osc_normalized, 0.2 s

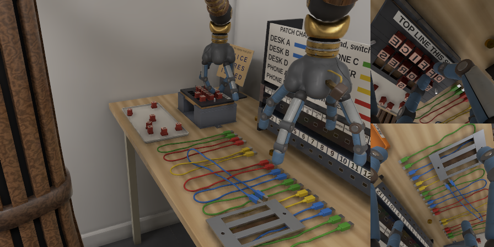R 359 -498 216, 0 0 -100, 0 100 0, 195, tips 0 -110 179, 109 0 179, 0 109 179, -109 0 179. L 679 40 118, -1 0 -100, 94 -33 -1, 15, tips 0 17 179, 137 0 165, 0 -18 179, -137 0 165. Camera -273 -792 550, 62 66 -42, 73 -69 0

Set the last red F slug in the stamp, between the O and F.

[0.000, 0.000, 0.000, 0.000, 0.000, 0.000, -1.00, 0.000, 0.000, 0.000, 0.000, 0.000, 0.000, 0.000, 0.000, 0.000, 0.000, 0.000, 0.000, 0.002, 0.000, -0.004, 0.000, 0.000, 0.000, 1.00, 0.000, 0.000, 0.000, 0.000, 0.000, 0.000, 0.000, 0.000, 0.000, 0.000, 0.000, 0.000]
